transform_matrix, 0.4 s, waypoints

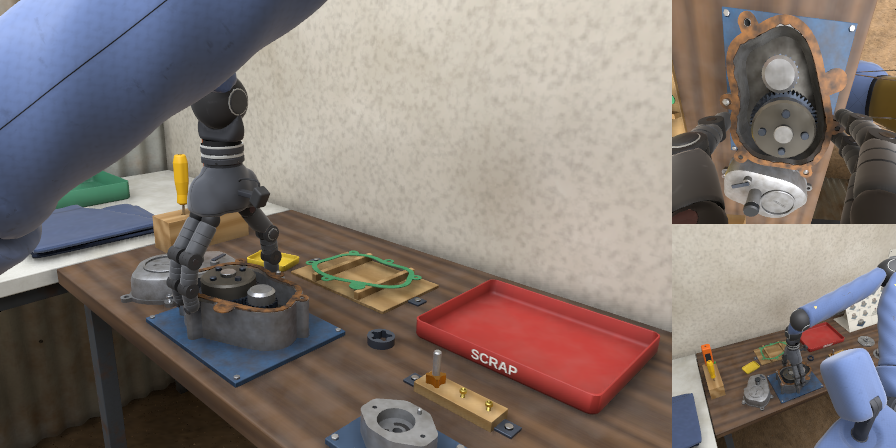R 547 -159 897, 0 0 -100, -99 12 0, 134, tips 0 -80 178, 15 78 179, -15 76 179. Camera 17 -756 1238, 76 57 -31, 60 -80 0
matrix: -0.117 -0.993 0.004 0.547 -0.993 0.117 0.000 -0.159 0.000 -0.004 -1.000 0.897; gripper: 0.134; thumb: 0.000 -0.080 0.178; index: 0.015 0.078 0.179; middle: -0.015 0.076 0.179

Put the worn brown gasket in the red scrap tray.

matrix: -0.121 -0.993 0.000 0.549 -0.993 0.121 0.001 -0.163 -0.001 0.000 -1.000 0.935; gripper: 0.118; thumb: 0.000 -0.072 0.179; index: 0.015 0.071 0.180; middle: -0.015 0.070 0.180
